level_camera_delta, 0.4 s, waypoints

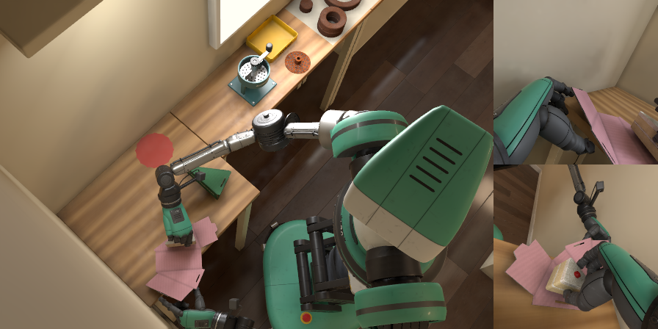R -123 1591 371, -4 97 -24, 40 -21 -89, 20, tips 16 22 124, 15 69 125, 6 45 64, -10 42 57, -22 42 52. L -134 1606 205, -52 44 73, 85 30 43, 61, tips 15 5 124, 15 -99 125, 6 -43 74, -10 -40 66, -22 -39 59. Base. Camera 1635, 4 93 36, 100 -4 0

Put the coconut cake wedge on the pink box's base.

R499507501500500500485t500507499i501494499m500500500r500500500l500500500 L500500500500500500499t500500500i500501500m500500500r500500500l500500500
